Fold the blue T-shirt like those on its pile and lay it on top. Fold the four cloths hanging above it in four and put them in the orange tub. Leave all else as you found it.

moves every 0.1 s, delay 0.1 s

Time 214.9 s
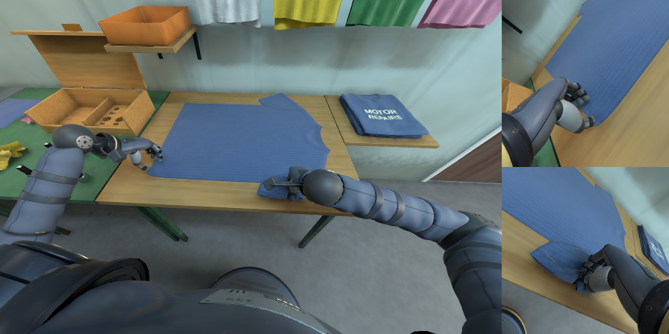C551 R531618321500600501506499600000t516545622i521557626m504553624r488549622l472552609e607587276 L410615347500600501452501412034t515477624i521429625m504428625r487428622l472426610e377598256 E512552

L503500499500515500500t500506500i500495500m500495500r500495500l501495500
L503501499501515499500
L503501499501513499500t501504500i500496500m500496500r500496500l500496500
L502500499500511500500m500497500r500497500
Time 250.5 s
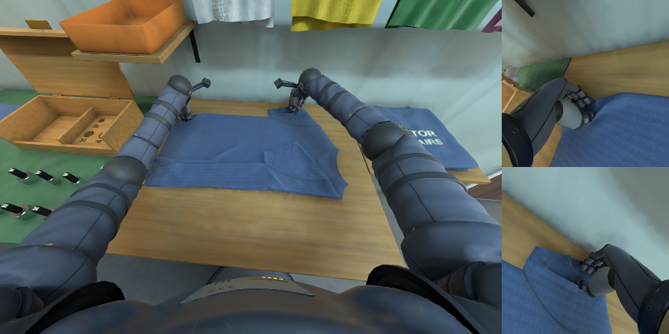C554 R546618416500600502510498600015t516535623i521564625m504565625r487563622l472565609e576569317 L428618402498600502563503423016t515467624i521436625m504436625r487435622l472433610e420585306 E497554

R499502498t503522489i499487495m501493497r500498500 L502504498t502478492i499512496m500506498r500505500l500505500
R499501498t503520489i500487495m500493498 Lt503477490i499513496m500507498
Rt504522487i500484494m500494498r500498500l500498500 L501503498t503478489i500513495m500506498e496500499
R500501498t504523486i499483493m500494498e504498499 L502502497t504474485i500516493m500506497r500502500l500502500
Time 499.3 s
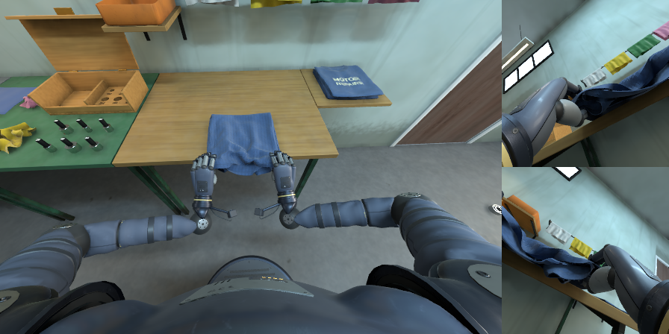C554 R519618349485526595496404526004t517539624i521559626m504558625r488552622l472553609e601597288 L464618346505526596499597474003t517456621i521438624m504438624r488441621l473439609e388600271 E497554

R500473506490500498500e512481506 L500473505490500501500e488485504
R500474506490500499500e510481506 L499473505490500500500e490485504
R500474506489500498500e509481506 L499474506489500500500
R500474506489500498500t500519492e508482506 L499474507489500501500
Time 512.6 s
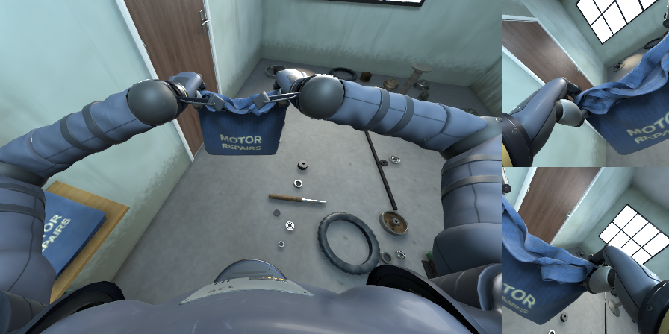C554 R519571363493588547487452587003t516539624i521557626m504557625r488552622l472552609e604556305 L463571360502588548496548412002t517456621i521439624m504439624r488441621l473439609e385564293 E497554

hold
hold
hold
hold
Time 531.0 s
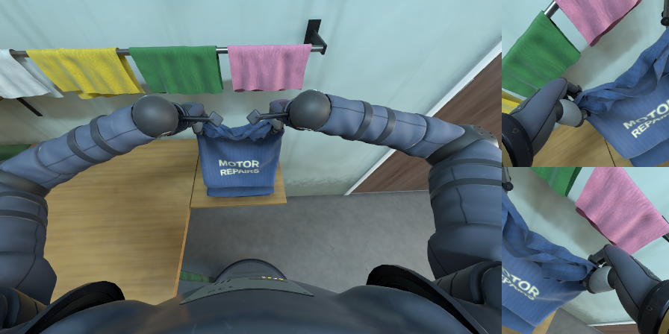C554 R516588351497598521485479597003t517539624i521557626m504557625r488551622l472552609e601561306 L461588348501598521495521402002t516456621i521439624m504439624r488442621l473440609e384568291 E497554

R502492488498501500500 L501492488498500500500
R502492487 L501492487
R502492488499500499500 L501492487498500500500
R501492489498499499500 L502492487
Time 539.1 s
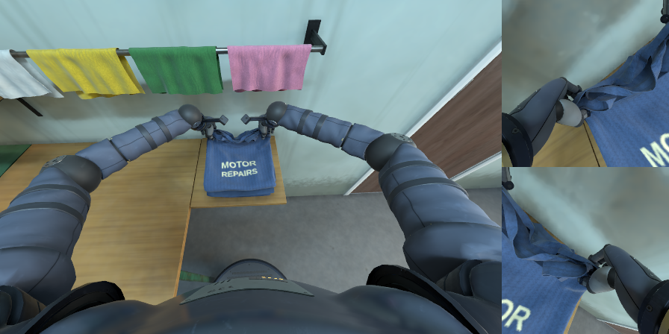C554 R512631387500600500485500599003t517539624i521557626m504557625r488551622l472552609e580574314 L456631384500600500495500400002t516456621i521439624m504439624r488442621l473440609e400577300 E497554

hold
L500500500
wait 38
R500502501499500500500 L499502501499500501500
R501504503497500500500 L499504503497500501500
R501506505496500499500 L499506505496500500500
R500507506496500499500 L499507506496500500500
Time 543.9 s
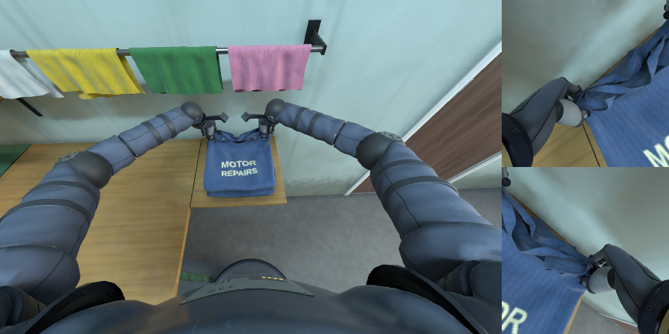C554 R513635391502600490485510598003t517539624i521557626m504557625r488551622l472552609e573575316 L455636388500600490495490401002t516456621i521439624m504439624r488442621l473440609e406577304 E497554

R500509506495500499500 L499509506495500501500
R500509505495500499500 L499509505495500500500
R501509505496500499500 L498509505495500500500
R501509505496500499500 L498508505496500500500
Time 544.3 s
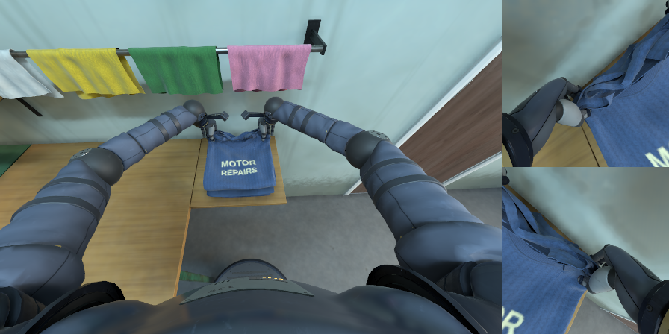C554 R513639392503599483485517597003t517539624i521557626m504557625r488551622l472552609e568575316 L454639389499599483495483402002t516456621i521439624m504439624r488442621l473440609e411577306 E497554

R501509505495500499500 L498508505496500501500
R500509505495500499500 L498509505495500501500m500503499
R500508504496500500500 L499509504496500500500
R500507503497500500500 L499508503497500500500
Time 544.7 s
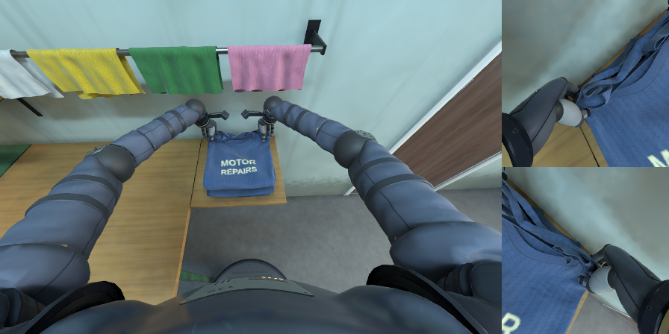C554 R513643394504597476485524596003t517539624i521557626m504557625r488551622l472552609e560575317 L453643391498597476495476403002t516456621i521439624m504439624r488442621l473440609e418577308 E497554

R501506502497500499500 L499505502497500500500
R500504501 L500503501498500500500
hold
hold
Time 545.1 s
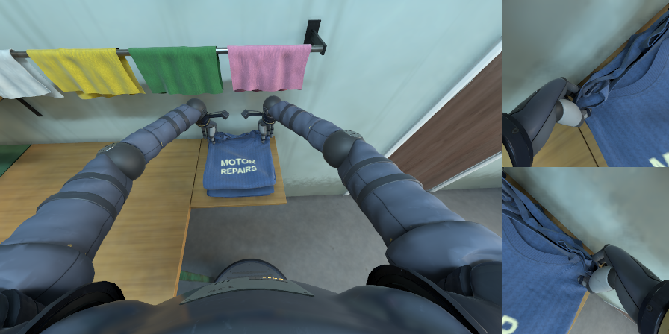C554 R513645395504596472485528595003t517539624i521557626m504557625r488551622l472552609e554575318 L453645392499596472495472404003t516456621i521439624m504439624r488442621l473440609e422577310 E497554

hold
hold
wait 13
R500500500499500500500t501519492
R500500501t500512496i499491497m500496499r500501500l500502500 L500500501
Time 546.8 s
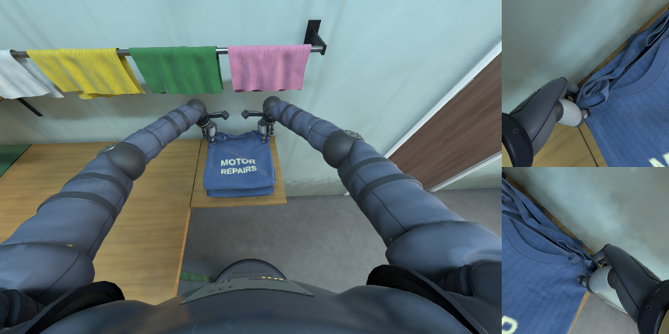C554 R513646395505596472485528595003t517539624i521557626m504557625r488551622l472552609e554575318 L453646392499596472495472404003t517456621i521439624m504439624r488442621l473440609e422577310 E497554

Rt499501499i500498498m500501500r500506500l500506500
R500500501t498496500i500501499m500502500r500508500l499507500 L500500502
Rt498494500i500503499m500505500r500508499l501507500 Lt500493497i500508498m500502499
R500499501t498494500i500503499r500506500l500506500 Lt500496499i500506499m500501500
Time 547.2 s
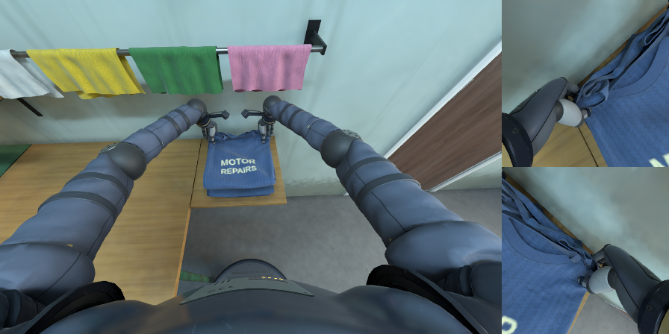C554 R513646396505596471485529595007t516537624i521559626m504558625r488556622l472557609e553575318 L453646393499596472495472404003t517456621i521439624m504439624r488442621l473440609e423577310 E497554

R500499502t499493500i500505499m500505500r500506500l500507500 L499499501t500497499i500505499l500499500
Ri500504500r500504500l500505500 L499499502t499502500i500503499m500500501r500498500l500497500
R499499501t500496500i500505500m500504500r500505500l501506500 Lt499510502i500497500m500497500r500493500l500493500
Ri500502500r500503500 Lt498514502i500495500m500496500r500491500l500492500
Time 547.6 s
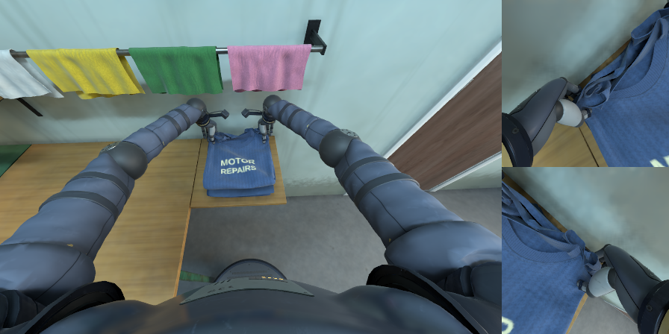C554 R513645396505596471485529595020t515529624i521564625m504564625r488564622l472566609e552575318 L453645393499596472495472404006t516459622i521439625m504438625r488441621l472438609e424577310 E497554

R500499501t500497500i500504500m500504500r500504500l500505500 L500499501t499515502i500492501m500494500r500491500l500492500
R500499501r500503500 Lt499511501
R500499501t500496500i500504500m500504500r500504500l500504500 L501499501i500495500m500495500r500495500l500495500
R500500501 L501500501m500497500r500497500
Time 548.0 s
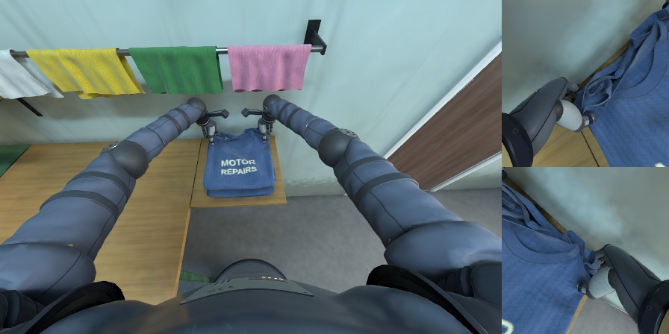C554 R513645397505596471485529595026t515526624i521568625m504568625r487568622l472571609e551574318 L453645394499596472495472404027t515474624i521432625m504432625r488432621l472430609e424577310 E497554

R500500501
hold
Rt500498500i500501500m500501500r500501500l500501500 L500499500t500501500i500499500m500499500r500499500l500499500
R499499500
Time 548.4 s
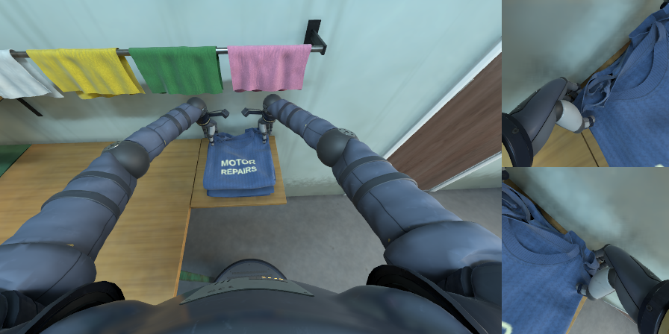C554 R513645397505596471485529595032t515523624i521571625m504570625r487571622l473573609e550574318 L453645394499596472495472404032t515477624i521429625m504429625r488429621l472427609e425576310 E497554

hold
L500500500
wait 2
R503499500m500501500 L497499500
R507498501501500500500i500501500r500501500l500501500 L493497500t500501500i500499500m500499500r500499500l500499500
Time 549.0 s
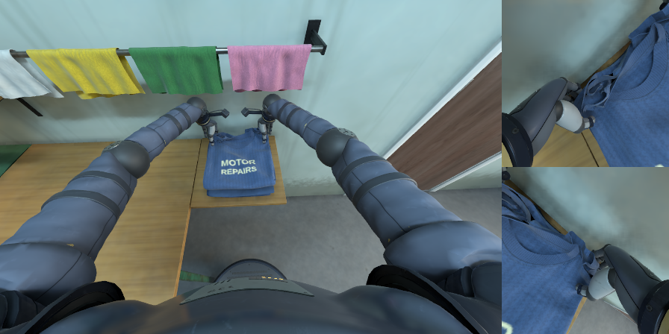C554 R513645397505596471485529595034t515522624i521571625m504571625r487572622l473574609e551574318 L453645394499596472495472404034t515477624i521428625m504429625r488428621l472426609e425576310 E497554

R511496501m500501500 L489495500
R513495500501500500500t500498501i500502501m500501500r500502500l500502500 L488494499501500500500t500502500i500499500m500498500r500498500l500498500
R514493500502500501500m500501500 L487494499502500500500m500499500r500499500
R514493500503500501500e525497500 L486494498503500500500
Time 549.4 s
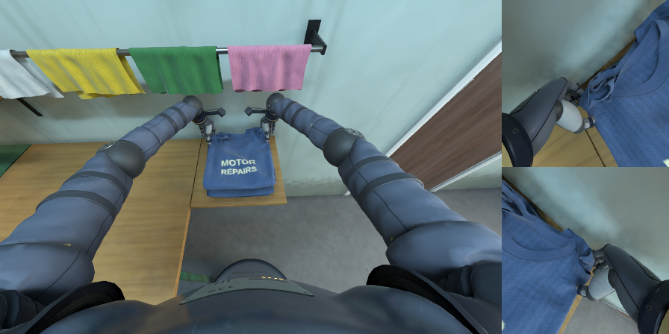C554 R518643397504596473485527595037t515521624i521573625m504572625r487573622l473575609e558574318 L448643394499596473495473404036t514479624i521427625m504427625r487427622l472425609e420576309 E497554

R514493500 L486493498503500500500e480497495
R513492500502500500500 L487492498503500500500e481496495
R513492499503500500500 L488492498503500500500e482496494
R513492497504500501500 L488492497503500500500
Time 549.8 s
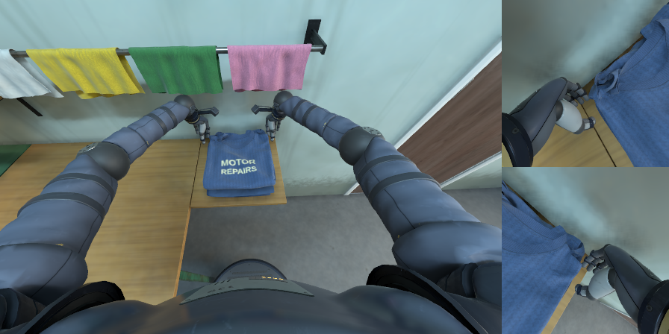C554 R523640398504597476485524596038t514520625i521573626m504573625r487574622l473576609e565573318 L443640394499597477495477403037t514479624i521427625m504427625r487426622l472424609e413575307 E497554

R513492496504500501500 L489491495503500500500
R512491496504500501500 L490490494504500499500
R509489494505500501500 L492489493505500499500
R506488493505500501500 L493488492506500500500
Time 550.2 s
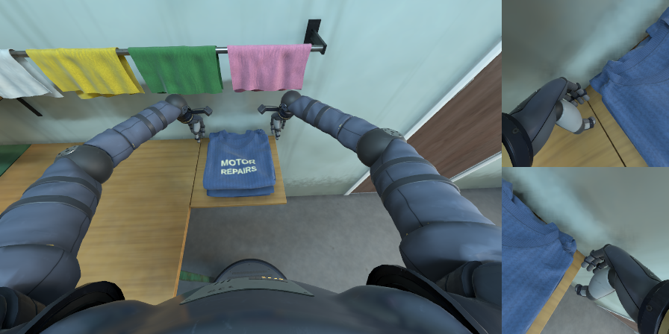C554 R528636397503598482485518597038t514520625i521573626m504573625r487574622l473576609e575572316 L439636392499598482495482402037t514479624i521427625m504427625r487426622l472424609e405574304 E497554

R505488491505500501500 L496488491506500500500
R504488490506500501500 L498488490506500499500
R503489490506500501500 L499488489505500499500
R502489489505500501500 L499489489505500500500
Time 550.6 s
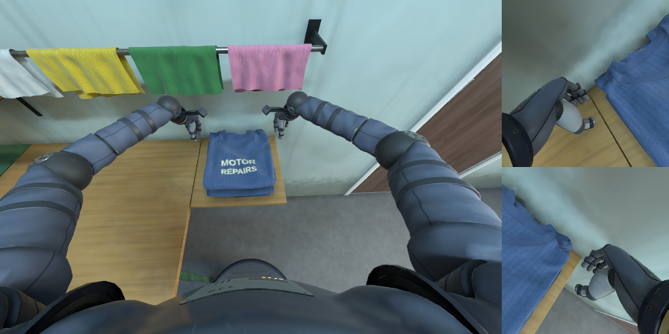C554 R530631393502600491485509598038t514520625i521573626m504573625r487574622l473576609e585572312 L437631389500600491495491401037t514479624i521427625m504427625r487426622l472424609e396574299 E497554

R502490490504500501500 L499490490505500500500
R501492491504500501500 L500492491504500500500
R501494493 L500494493503500500500
R501496495502500500500 L500496495
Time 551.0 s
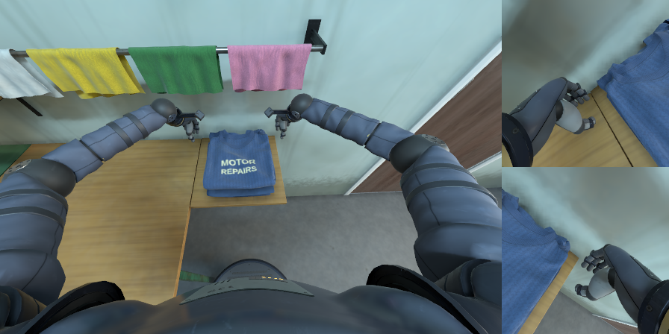C554 R531627390500600499485501599038t515520625i521573626m504573625r487574622l473576609e592571309 L436627385500600498495498400037t514479624i521427625m504427625r487426622l472424609e390573294 E497554

R500498498
hold
hold
hold
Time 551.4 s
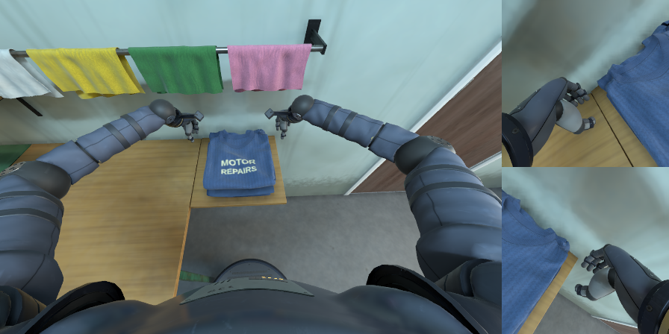C554 R531626388500600500485500599038t515520625i521573626m504573625r487574622l473576609e594571308 L436626383500600500495500400037t514479624i521427625m504427625r487426622l472424609e389573293 E497554

hold
hold
hold
hold
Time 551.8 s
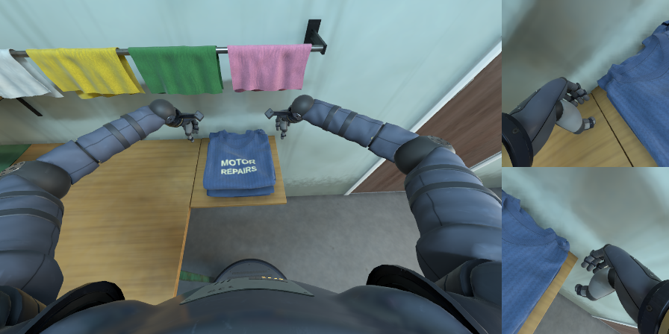C554 R531626388500600500485500599038t515520625i521573626m504573625r487574622l473576609e594571308 L436626384500600500495500400037t514479624i521427625m504427625r487426622l472424609e389573293 E497554

hold
hold
hold
hold
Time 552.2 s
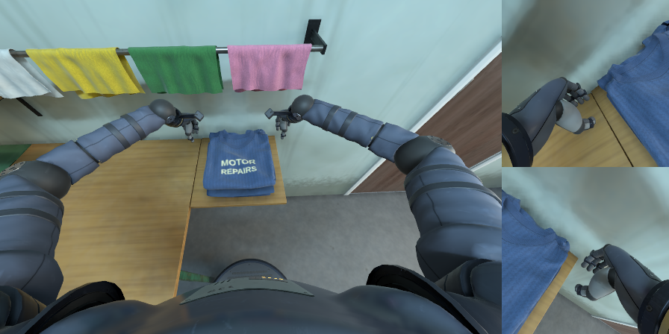C554 R531626388500600500485500599038t515520625i521573626m504573625r487574622l473576609e594571308 L436626384500600500495500400037t514479624i521427625m504427625r487426622l472424609e389573293 E497554

hold
Re500495501 Le500497500
R500501500e499493500 Le500495499
Re498493500 L500500500e501494499
Re498493499 Le502493499
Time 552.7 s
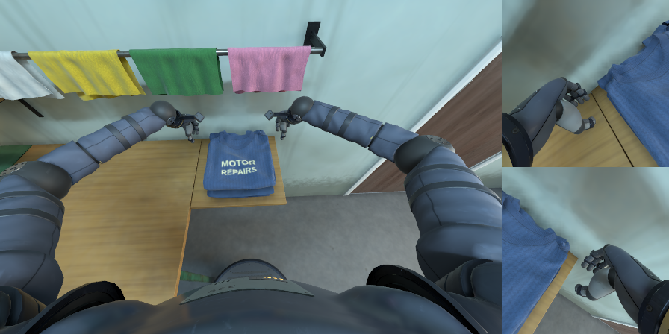C554 R531628388500600500485500599038t515520625i521573626m504573625r487574622l473576609e593571308 L436628384500600499495499400037t514479624i521427625m504427625r487426622l472424609e389574293 E497555

Re497492499 L500501500e502491499
Re497490499 Le503489499
Re496490499 Le503489499
Re496490499 Le504489499
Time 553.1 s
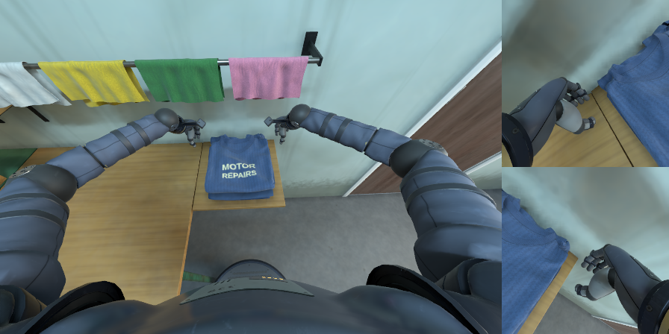C554 R531635388500600500485500599038t515520625i521573626m504573625r487574622l473576609e592575308 L436635384500600499495499400037t514479624i521427625m504427625r487426622l472424609e390577293 E497554

Re496490498 Le504489499
Re495489499 Le504489499
Re495489499 Le504489499
Re495489499 Le504489499
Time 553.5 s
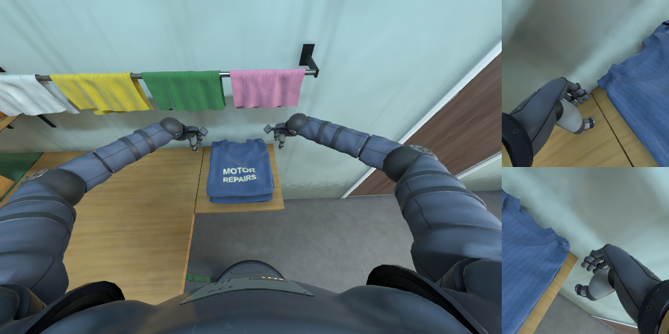C554 R531645388500600500485500599038t515520625i521573626m504573625r487574622l473576609e590578307 L436645384500600499495499400037t514479624i521427625m504427625r487426622l472424609e392580293 E497554

R500499500e496491499 Le504490499
Re497493499 L500499500e503492499
Re497494499 Le502494499
hold
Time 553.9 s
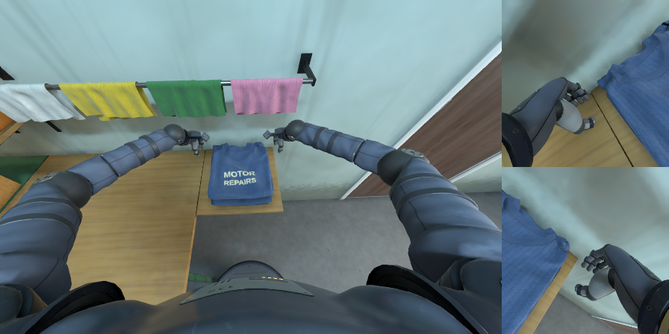C554 R531650389500600500485500599038t515520625i521573626m504573625r487574622l473576609e589581307 L436650384500600500495500400037t514479624i521427625m504427625r487426622l472424609e394583293 E497554

hold
hold
hold
R500498498 L501498499
R501496492501500501500 L504496493502500499500
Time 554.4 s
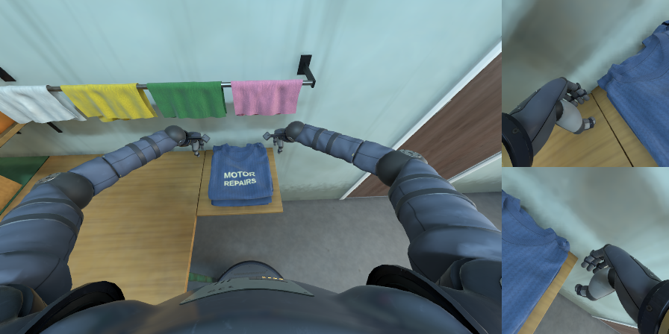C554 R531651388500600500485500599038t515520625i521573626m504573625r487574622l473576609e588581307 L436651384500600500495500400037t514479624i521427625m504427625r487426622l472424609e394583293 E497554

R502493485502500502500 L508493485503500498500
R504488476503500503500 L512488476504500497500
R504484470504500504500 L517483471504500497500
R504482468504500504500 L519481469505500497500
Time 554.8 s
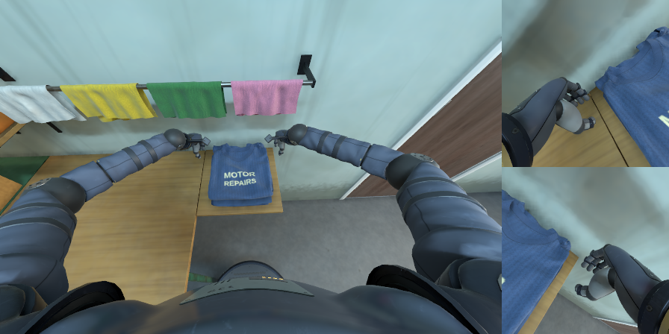C554 R532648382498600503485497599038t515520625i521573626m504573625r487574622l473576609e595581303 L440648378502600503495504400037t514479624i521427625m504427625r487426622l472424609e390584288 E497554

R504480469504500504500 L520480470505500496500
R504478473504500504500e524492483 L520479474505500497500e489497489
R503477476504500503500 L521477477504500498500
R502474481504500502500 L523473482504501498500
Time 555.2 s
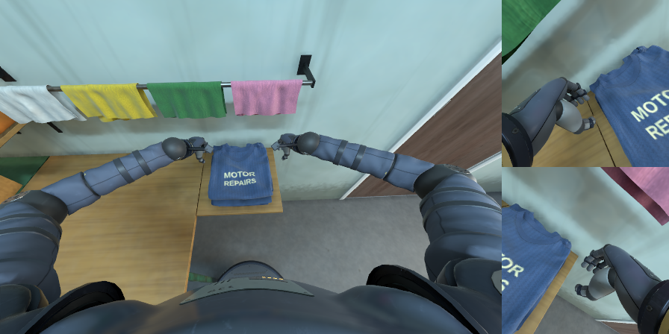C554 R533638369491599511485488598038t515520625i521573626m504573625r487574622l473576609e609579294 L449638365507599512495513401037t514479624i521427625m504427625r487426622l472424609e383583282 E497554

R502471485504500501500 L523471487504501498500
R502469489504500501500 L523469490505500499500
R502468491504500501500 L523468492505500500500
R502468493504500501500 L523468493504500500500
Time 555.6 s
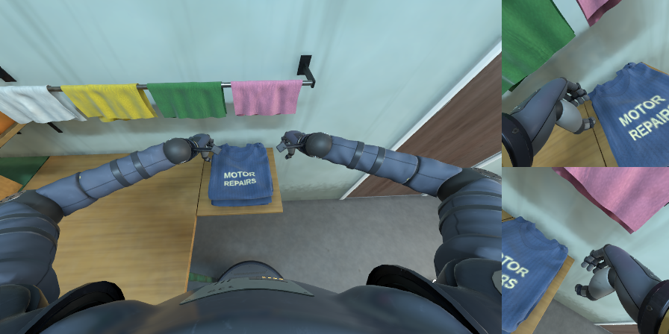C554 R534625363489598518486481597038t515520625i521573626m504573625r487574622l473576609e614575290 L459625359510598519496520402037t514479624i521427625m504427625r487426622l472424609e385583283 E497554

R501468493504499501500e509486496 L522467494504500500500
R501467494504499501500e508485497 L521466495504500500500
R501466494504500500500e505486499 L520466496504500500500
R501465495503500500500 L520466496503500500500
